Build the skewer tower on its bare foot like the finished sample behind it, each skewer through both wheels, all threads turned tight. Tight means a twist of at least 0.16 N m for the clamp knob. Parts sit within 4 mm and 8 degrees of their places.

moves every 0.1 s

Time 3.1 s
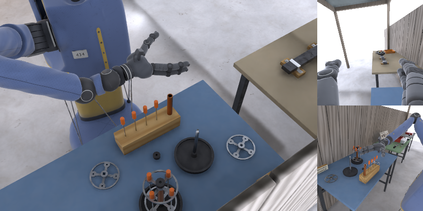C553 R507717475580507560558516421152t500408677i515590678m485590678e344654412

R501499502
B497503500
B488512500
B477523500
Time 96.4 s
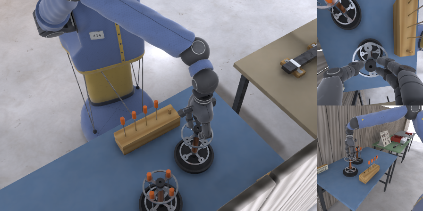C553 R532750409500600501456500590032t500472677i515527678m485527678e433641475

R501498502500446499500
R501499502500447499500
R501499502499449499500e504498506
R501499502499451499500e502501500
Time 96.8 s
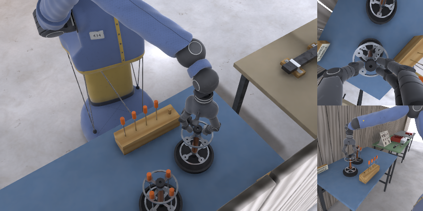C553 R532750409500600500409500541032t500472677i515527678m485527678e435638481

R500499501500451499500e501503496
R500499501500451499500e501503496
R500499502499451499500e501503497
R500498502499450499500e501502498
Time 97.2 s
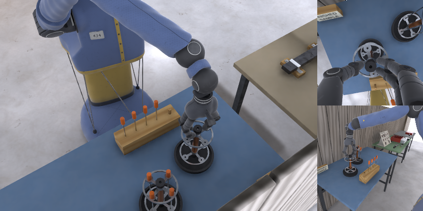C553 R532750409501600500408501462032t500472677i515527678m485527678e434637481

R500498502499450500500e502503497
R500499502499451500500e502503497
R500500502500451500500e502503497
R499499501500450500500e502503497
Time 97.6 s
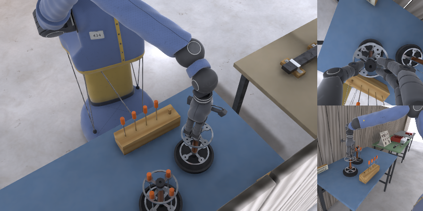C553 R532750409501600500457501410032t500472677i515527678m485527678e434637481

R500499502500451500500e502503497
R500499502499453499500e501503497
R500499501499465499500
R500498501500484500500
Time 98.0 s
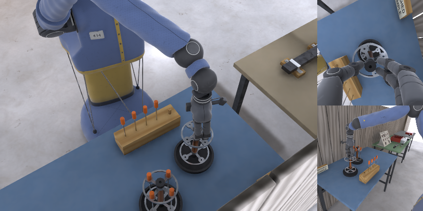C553 R532750409501600500514500401032t500472677i515527678m485527678e434637482

hold
R501499502500500500500t500502500i500499500e501505494
Rt500506500i500495500m500496500
hold
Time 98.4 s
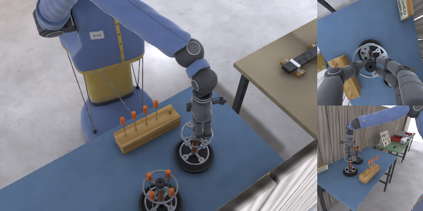C553 R532750410501600501515500401029t500474677i515526678m485526678e434637481

Rt500506500i500495500m500496500
Rt500500499i500495500m500496500
Ri500495500m500495500
Rt500502499i500500499m500500499
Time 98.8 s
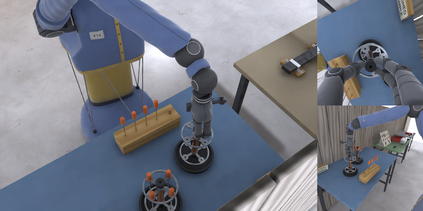C553 R532750410501600501514500401024t500475677i515520678m485522678e434637481

Rt500507498i500499499m500499499
Rt500510498i500498499m500498499
Rt500511497i500495499m500495499
hold
hold
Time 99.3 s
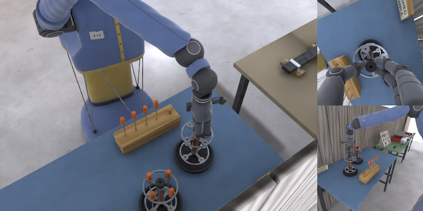C553 R532750410501600501514500401022t500477677i515520678m485523678e434637481

R500498500500522500500m500494498
R500498500500545501500
R501499500501554501500
R501498501501554500500
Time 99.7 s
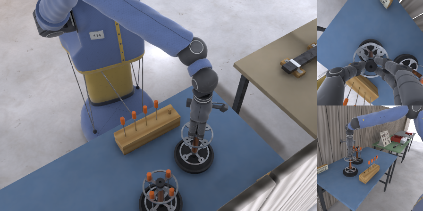C553 R532750410501600501463501407021t500477677i515520678m485522678e432640476

R500498501500554500500
R500498501500555501500
R500499501501555501500
R500499501501555501500
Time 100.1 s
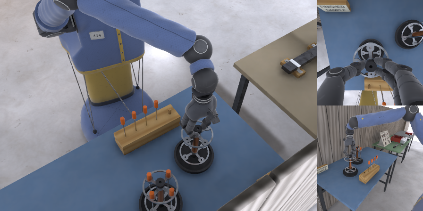C553 R533750409502600500407502462021t500477677i515520678m485522678e430645468

R499499502501554501500
R499499502501554501500
R499499502501554501500
R500499502501555501500
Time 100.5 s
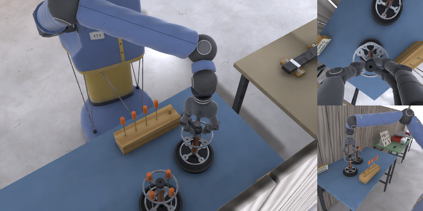C553 R532750409502600501405501531021t500477677i515519678m485522677e428652460

R500499502500555501500
R499499502500554501500
R499499502501553501500
R500499502501552501500
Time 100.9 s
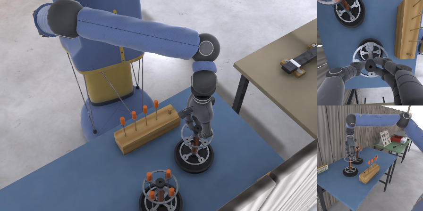C553 R532750409502600500466501594021t500477677i515519678m485522677e427660453

R500499502501550501500
R500499503501548501500e505513493
R500499502501548501500e505507498
R500499502500548501500
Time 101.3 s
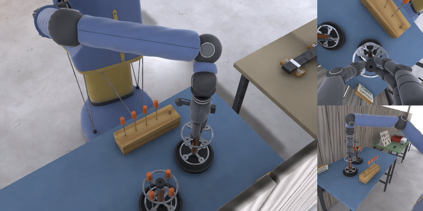C553 R532750409501600501537499593021t500478677i515520678m485522678e427664450

R500499503500547501500
R500499502500547500500
R501499502500547500500
R501499502501547500500
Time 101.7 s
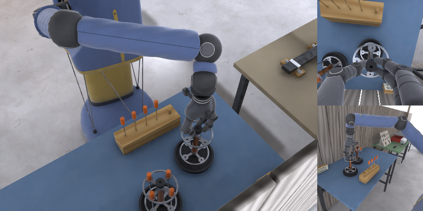C553 R532750409501600500588499547021t500478677i515520678m485522678e427665449

R501499502501548500500
R501499502500548500500
R501499502500547501500
R501499502500547501500
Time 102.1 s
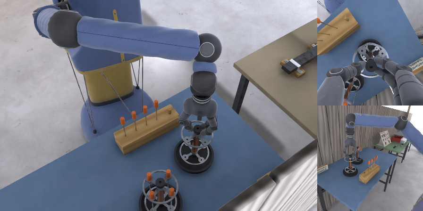C553 R532750410501600500598499479021t500478677i515520678m485522678e427665449

R501499502500548500500
R501499501500543500500t500506498i500496499m500496499
R501499501500526500500t500502500i500499500m500499500
R501499501500509500500t500499500i500501500m500501500
